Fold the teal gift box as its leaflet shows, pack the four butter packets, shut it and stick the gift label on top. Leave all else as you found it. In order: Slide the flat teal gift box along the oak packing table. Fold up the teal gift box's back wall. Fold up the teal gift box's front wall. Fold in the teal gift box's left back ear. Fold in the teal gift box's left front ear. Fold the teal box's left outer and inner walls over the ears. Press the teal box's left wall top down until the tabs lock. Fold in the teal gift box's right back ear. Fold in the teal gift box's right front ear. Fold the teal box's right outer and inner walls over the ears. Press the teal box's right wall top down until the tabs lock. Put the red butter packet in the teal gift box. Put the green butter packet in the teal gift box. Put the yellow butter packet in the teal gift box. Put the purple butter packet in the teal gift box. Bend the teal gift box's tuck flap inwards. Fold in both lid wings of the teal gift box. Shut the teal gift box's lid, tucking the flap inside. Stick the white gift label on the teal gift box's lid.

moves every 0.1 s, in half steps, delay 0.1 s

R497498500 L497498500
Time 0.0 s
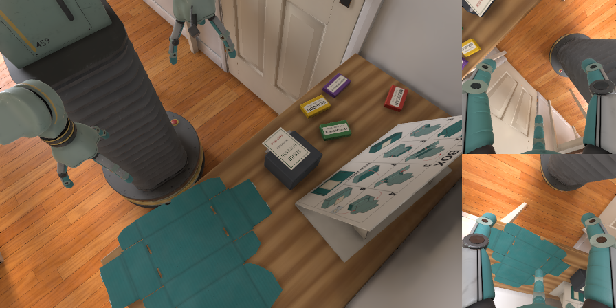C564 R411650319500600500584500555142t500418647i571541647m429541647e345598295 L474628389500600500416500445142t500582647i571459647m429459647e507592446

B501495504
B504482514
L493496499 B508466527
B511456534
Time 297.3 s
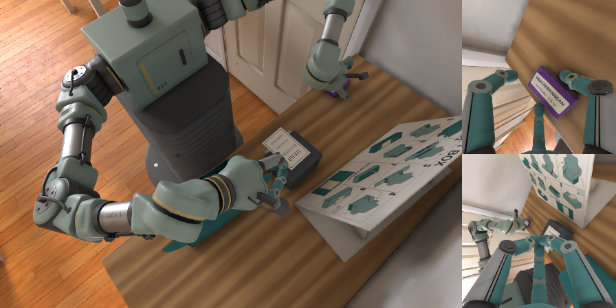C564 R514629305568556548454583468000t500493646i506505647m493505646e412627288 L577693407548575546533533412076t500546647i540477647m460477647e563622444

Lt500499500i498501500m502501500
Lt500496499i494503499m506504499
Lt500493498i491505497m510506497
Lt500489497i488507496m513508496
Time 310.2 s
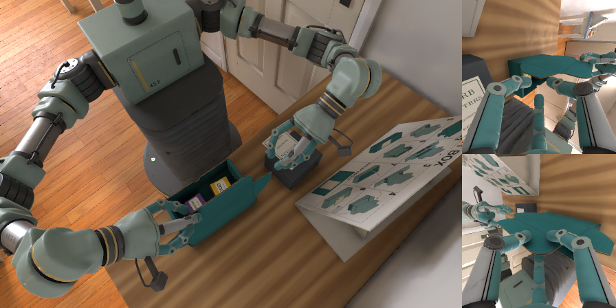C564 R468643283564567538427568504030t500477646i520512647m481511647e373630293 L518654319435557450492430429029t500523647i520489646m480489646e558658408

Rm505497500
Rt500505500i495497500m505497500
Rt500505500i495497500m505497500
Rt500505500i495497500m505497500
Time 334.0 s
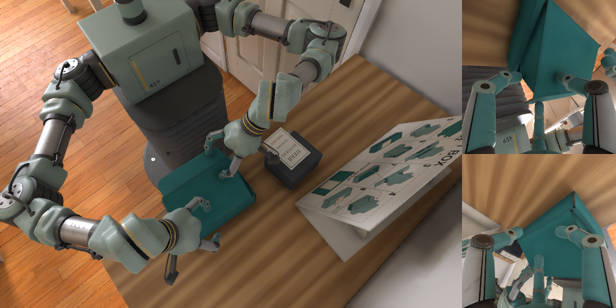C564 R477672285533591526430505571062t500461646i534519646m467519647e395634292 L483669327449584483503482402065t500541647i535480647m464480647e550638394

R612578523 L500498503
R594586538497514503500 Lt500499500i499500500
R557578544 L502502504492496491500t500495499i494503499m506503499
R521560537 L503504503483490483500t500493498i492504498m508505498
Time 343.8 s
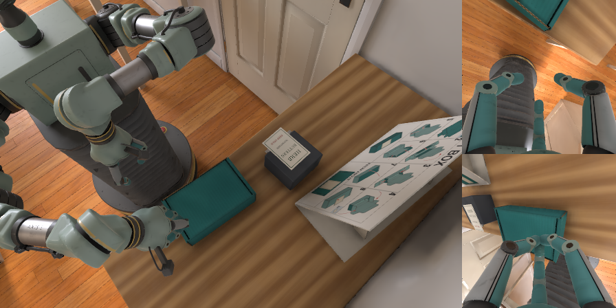C564 R458667287539588527409541499000t500495646i507505646m493505647e369630289 L422664322496599489513490401058t500536647i532482646m468481647e469612382

Rm504498498
hold
Ri496498498
L510498506497500500500t500495500i496502500m505503500
L554500526483496501500
L601504548469492502500t500495500i496502500m505503500
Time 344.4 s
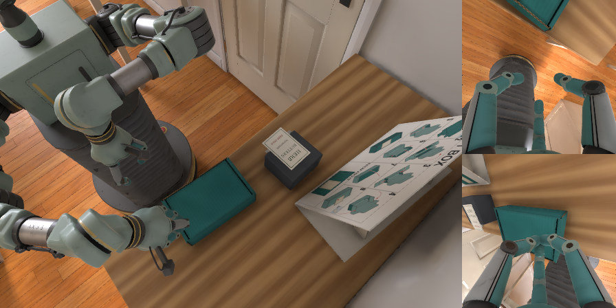C564 R458667287539588527409540499000t500495646i507505646m493505647e369630289 L422664322496599489513490401056t500535647i531482646m469482647e469612382

L638506563458488506500t500495500i496503500m505503500
L650508571455488506500t500496500i496503500
L653508571454486505500t500499500i499501500m501501500
L651508570454486505500t500495498i494503498m507504497
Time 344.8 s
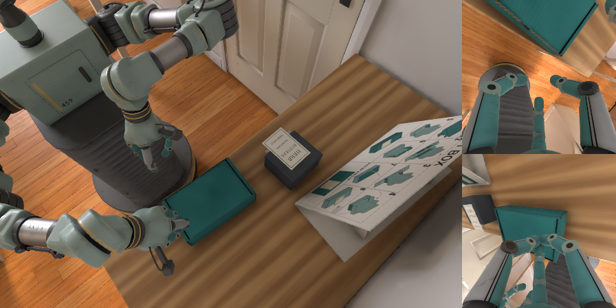C564 R458667287539588527409540499000t500495646i507505646m493505647e369630289 L441665330495595469519471406043t500529647i526485646m475485647e485620404

Rt500502498 L650508568454486505500t500499500i499500500m501501500
L651508570454488505500t500496499i495503499m505503498
L651508570453486502500t500494498i492505497m508505497
Rt500503499 L651508570453486502500t500501501i501500501m498499501
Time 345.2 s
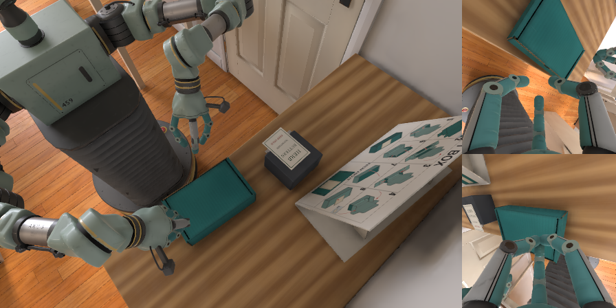C564 R458667287539588527409540499000t500494646i507505646m493505647e369630289 L467666340495583444527448419036t500526646i523487646m478487646e494634437

L650506568455486503500
L651506567454486505500i505497502
L651506567454488505500t500502500
L639504562455488503500
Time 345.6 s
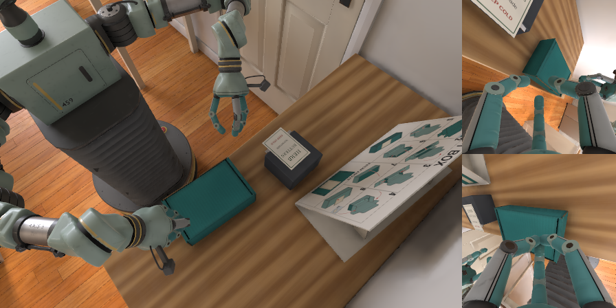C564 R458667287539588526409540499000t500494646i507505646m493505647e369630289 L492668351498565424534430438037t500526647i523487646m477487647e490646464

L600500544467490501500
L551498523
hold
hold
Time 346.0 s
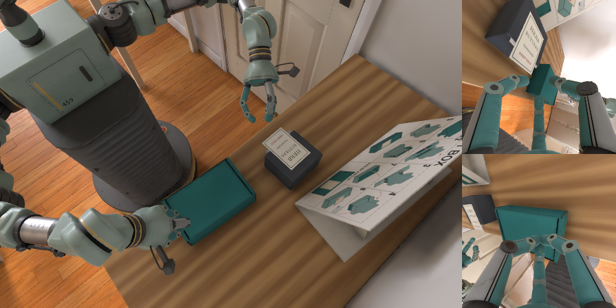C564 R459667287539588526409540499000t500494646i507505646m493505647e369630289 L511668359501549413539419455038t500527646i524487646m476487647e485649475

hold
hold
hold
hold
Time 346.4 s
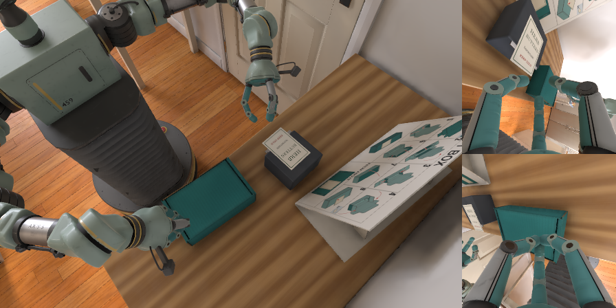C564 R458667287539588527409540499000t500494646i507505646m493505647e369630289 L511668359502548412539419456038t500527646i524487646m476487647e485649476

L493496499
hold
hold
hold
L497496500
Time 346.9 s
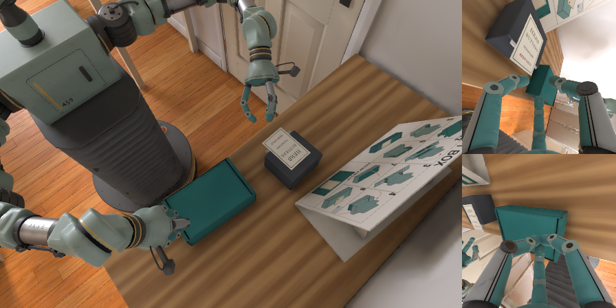C564 R458667287539588527409540499000t500494646i507505646m493505647e369630289 L511668359502548413539419456038t500527646i524486646m476487647e485649476

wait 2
L496524502t500498499i498501499m503502499
L497552503t500495498i493504497m508504497
L504574495t500499500i498501500m503501499
L513572485t500496499i495503498m506503498
L521550473t500502502i503498502m496498502e517514465
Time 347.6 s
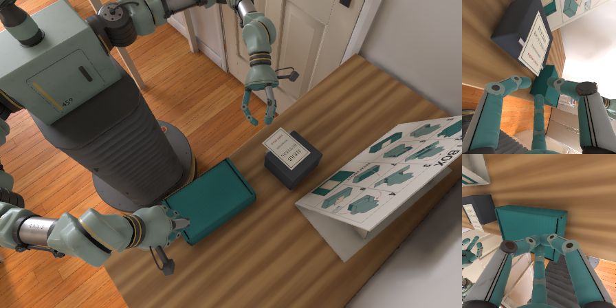C564 R458667287539588526409540499000t500494646i507505646m493505647e369630289 L511676358502548413539419456030t500525645i520489645m481489645e485652475

L526526467t500499501i500500501m499500501
L527506468i500500501m500500501
L522498471t500495498i493504498m507504498
L514496481t500495500i497502500m503502500
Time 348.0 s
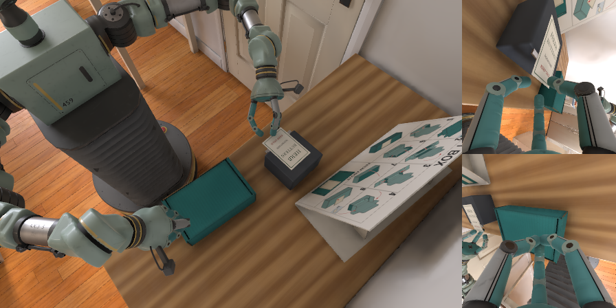C564 R459667287539588527409540499000t500494646i507505646m493505647e369630289 L515682354501548412539419456031t500524647i520488646m480489646e487653471

L506494490i497501501m503502501
Lt500498501i498501501m502501501
L497492500t500496501i497502501m503502501
Lt500495500i496502500m504502500
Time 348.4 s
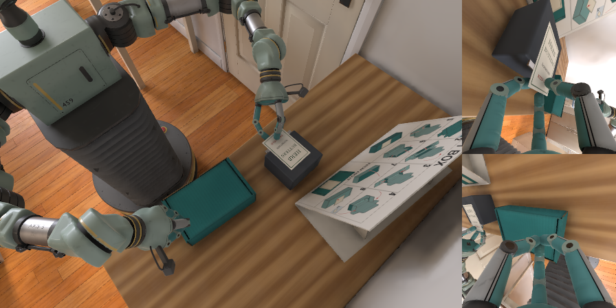C564 R459667287539588527409540499000t500494646i507505646m493505647e369630289 L518682351502548413539419456021t500519646i516490646m485491646e488653468

L497492500t500495500i496502500m504502500
Lt500494500i495503500m505503500
L497494500t500495500m504503500
L497494500t500500499i496503500m505503500
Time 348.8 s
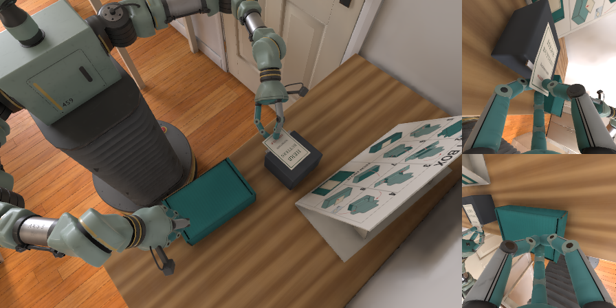C564 R458667287539588527409540499000t500494646i507505646m493505647e369630289 L518681351502548413539419456011t500514647i512493647m489493647e488653468

Lt500501499i495503500m506504499
Li495503500m506505499
L498496499i495503499m507505498
Lt500495498i495503496m508505495
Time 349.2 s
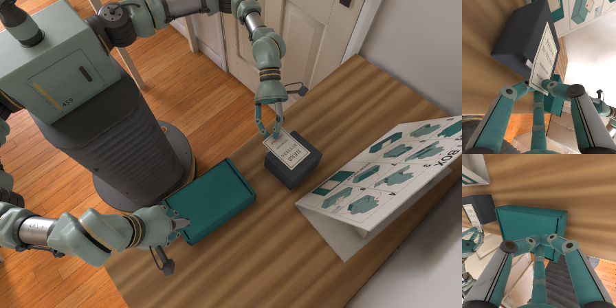C564 R458667287539588526409540499000t500494646i507505646m493505647e369630289 L517681352501548413539419456006t500514646i507496647m491494648e488653468

Lt500490496i491505493m513508491
Lt500488494i488506491m517509488
Lt500489495m515509490
R504502498 L496488505m515508491
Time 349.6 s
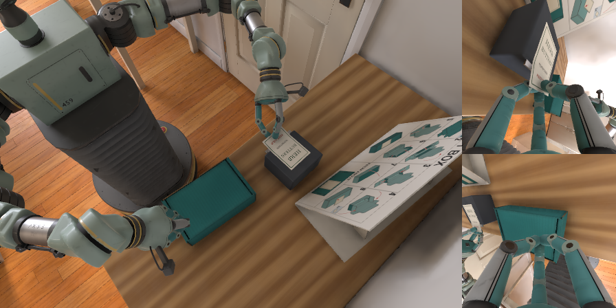C564 R458667287539588527409540499000t500494646i507505646m493505647e369630289 L518680351502548412538419456000t500511646i504498645m493496647e488653468

R516510490 L491474511
R520514489 L488454514
R515510492 L484436515
L484420513i489505493
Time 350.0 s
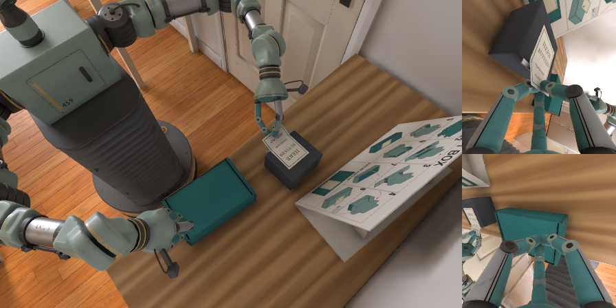C564 R461669285538588527408540499000t500494646i507505646m493505647e372631291 L517678352502548413539419456000t500510646i504499645m494497647e488652469

L487408510
L469410487502502501500
L438422452502504501500
L407442418503506503500
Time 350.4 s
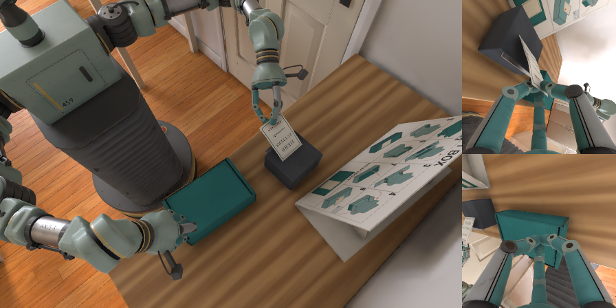C564 R462670285539588527409540499000t500494646i507505646m493505647e373631292 L515664354502549413539419456000t500510646i504499645m494497647e488648470

L390460398504508501500
L381476390504508501500e527478402
L380486388503508503500
L378494390503508503500
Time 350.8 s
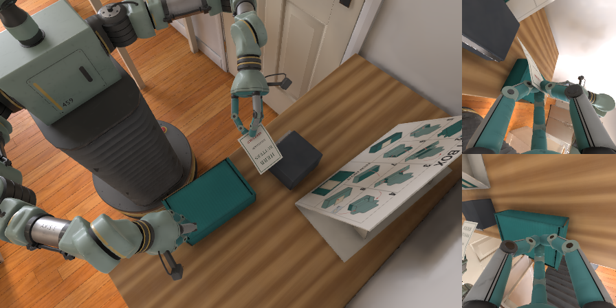C564 R462670285539588527409540499000t500494646i507505646m493505647e373631292 L496657336497551414538421452000t500510646i504499645m494497647e493644453

L378500390503508503500
L378504387503508503500
L378508387503508503500
L398506407503506503500
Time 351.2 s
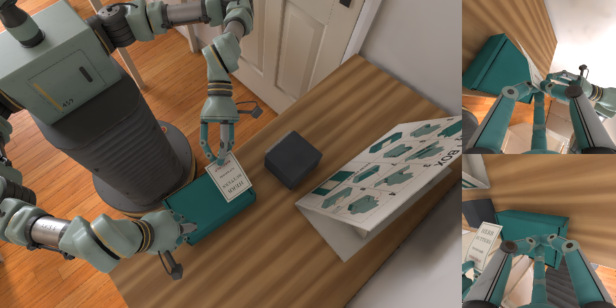C564 R462670285539588527409540499000t500494646i507505646m493505647e373631292 L479657320493552415537422449000t500510646i504499645m494497647e495643437

L435504444
hold
hold
hold
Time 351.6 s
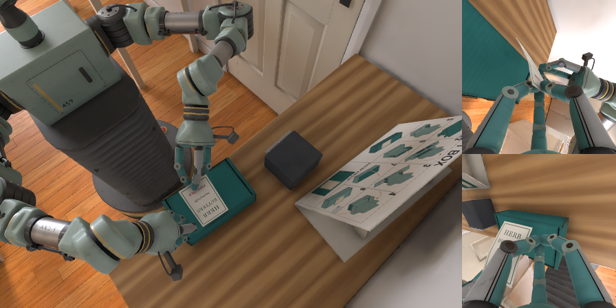C564 R462670285539588527409540499000t500494646i507505646m493505647e373631292 L466658308490553416536423447000t500510646i504499645m494497647e494642423

hold
hold
hold
hold
R494498500
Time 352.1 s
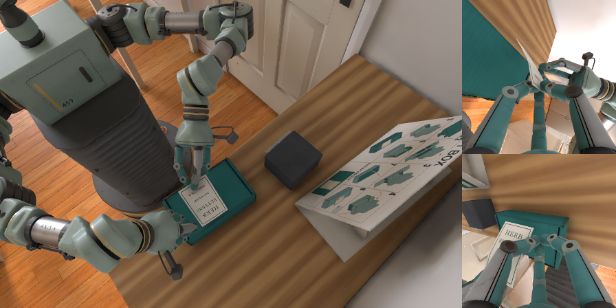C564 R462670285539588527409540499000t500494646i507505646m493505647e373631292 L466658308490553416536423447000t500510646i504499645m494497647e494642423

hold
hold
R503500508 L496516499
R511504515 L494534500
R519506521 L491548508
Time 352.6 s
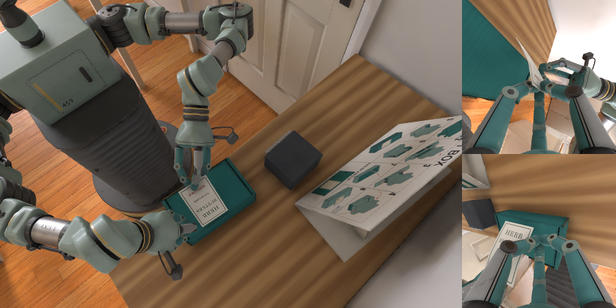C564 R462670285539588527409540499000t500494646i507505646m493505647e373631292 L466659308490553416536423447000t500510646i504499645m494497647e494642423

R521506521 L488548516
R526512528 L483546523
R532520536 L482544524e501524517
R536526541 L480546523e501524517
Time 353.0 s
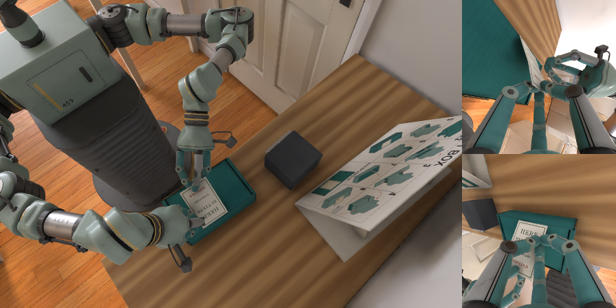C564 R468672290538588527408540499000t500494646i507505646m493505647e378632296 L464669311490553416536423447000t500510646i504499645m494497647e494648426

R536530544 L483544520
R522532535 L485532514
R506532524
R495532512
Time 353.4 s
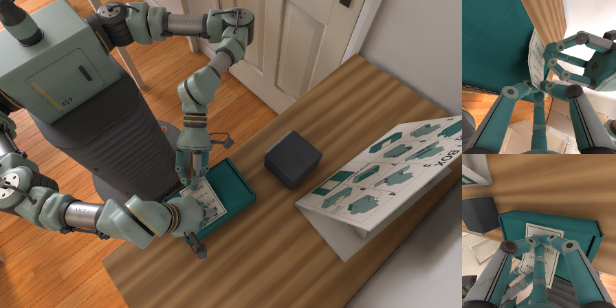C564 R473677295538588526408540498000t500494646i507505646m493505647e382634298 L462675314490553416536423447000t500510646i504499645m494497647e494651428

R493532505 Lt500493497i491504495m511506494
R495522503 Lt500498499i497501498m504502498
L496494499t500501500i501500500m499500500
R497516503 L494494498t500502500i501499500m498499500
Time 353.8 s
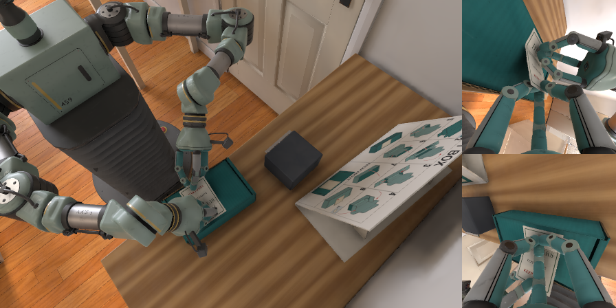C564 R472680296539588526409541499000t500493647i506503645m493504646e381637297 L462675314490553416536423447000t500511646i505498645m493497647e494651428

L494494498t500500499i499500500m500500499
Rt500503498i497501500 L494494498t500500499i500499499m500500499
Ri498501500 L494494498t500503500i502498500m498499500
Li502498499
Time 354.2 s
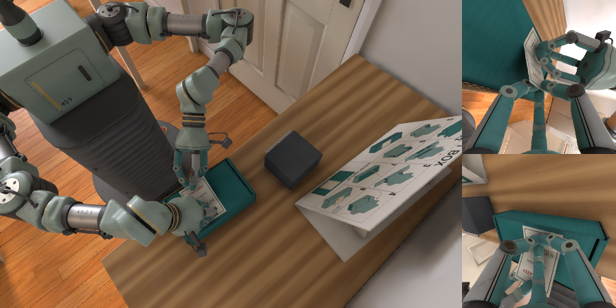C564 R472680296539588526409541499000t500493647i506503645m493503646e381637297 L461674313490553416536423447003t500512645i508498646m492496646e494651427

Ri498502500 Lt500502500
Rt500503498 Lt500498500
L498498499i499499499
hold
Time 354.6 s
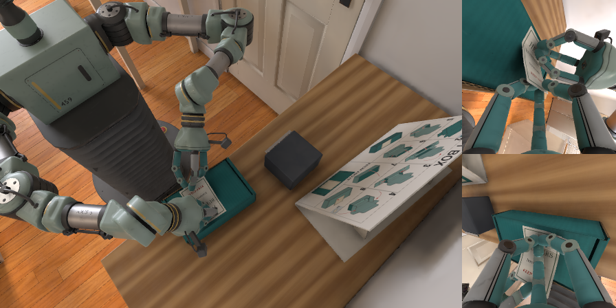C564 R472680296539588526409541499000t500492646i506502645m492503646e381637297 L461674313490553416536423447008t500514646i510496645m490495647e494651427

Ri499503500 Li498500499
Rt500503498
hold
L500498500i497500500
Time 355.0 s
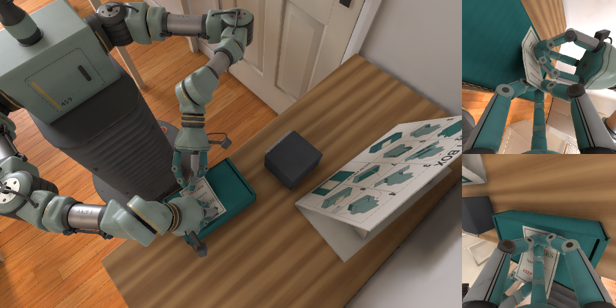C564 R472680296539588526409541499000t500492646i506503644m493503646e381637297 L461674313490553416536423447007t500512646i510496645m490495647e494651427

Rt500502499
hold
Li498501499
hold
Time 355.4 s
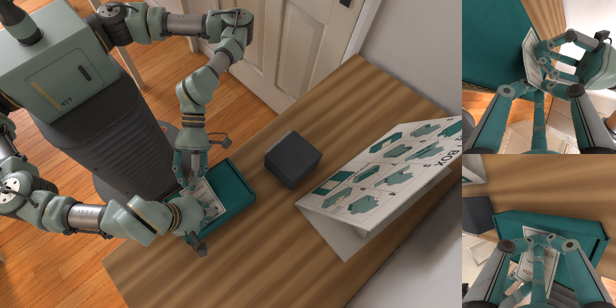C564 R472680296539588526409541499000t500492646i506503644m493503646e381637297 L461674313490553416536423447006t500512646i508496645m490495647e494651427

Li498501499
Ri499504501
L495498503
Rm505500499 L490496512
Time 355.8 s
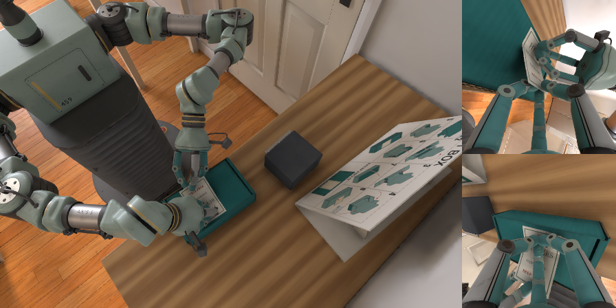C564 R472680296539588526409541499000t500492646i506503644m493503646e381637297 L462674313490553416536423447006t500512646i508496645m490495647e494651427

L481494526
L472490539
Rt500502499 L471496555495500496500
L482512564487500491500t500501501i501498500m497498500
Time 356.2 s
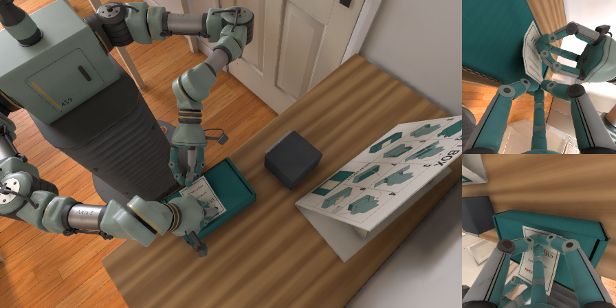C564 R472680296539588526409541498000t500492646i506503644m493503646e381637297 L458673319490553416536423448005t500512646i507497645m490495647e495651431

L494532566481500486500i504497501
L500544561476500485500t500502501i505497502
L501556548482502487500t500501500e489552567
L500570524488502492500e490550542
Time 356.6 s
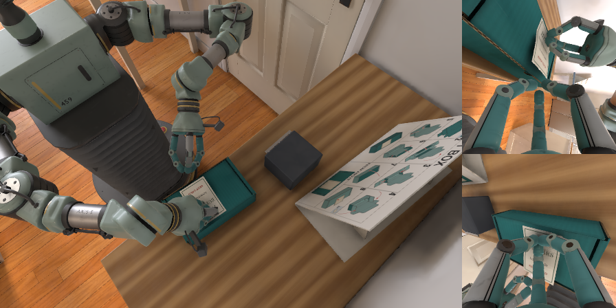C564 R472680296539588526409541499000t500492646i506503644m493503646e381638297 L458680329494543410530415457012t500514647i511494646m487493647e493659443

L504568501i501499501
Ri500504501 L512552484
L513528479i501499500
hold
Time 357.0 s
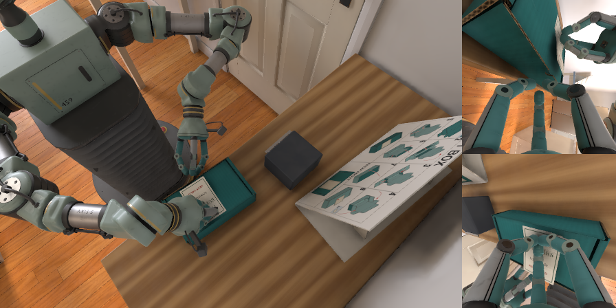C564 R472680296539588526409541499000t500492646i506503644m493503646e381638297 L459689328494541409528413459013t500514647i512493647m487493647e493664445

hold
hold
hold
R490514512t500502499
R482514524
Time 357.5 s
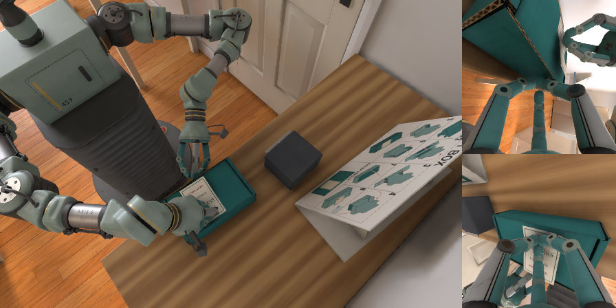C564 R472680296539588526409541498000t500491646i507502644m493502646e381638297 L460689327494541409528413459013t500514647i513493646m487493647e492665444

R476514534m504500499 L498498499
R472514542
R470514541t500502498m503501499
R469514542
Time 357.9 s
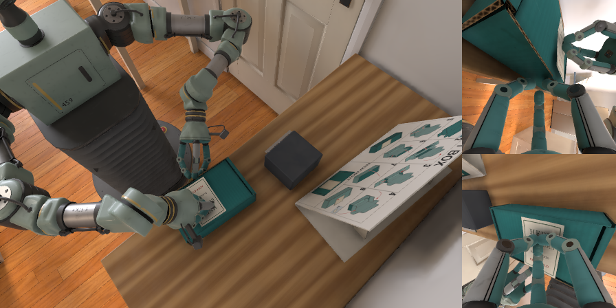C564 R469681300540588526409541498000t500490646i507501644m494501645e377638293 L460690327494541409528413459013t500514647i513493646m487493647e493665444

R470514541m503502499
R471514543
R472512542
R470512541
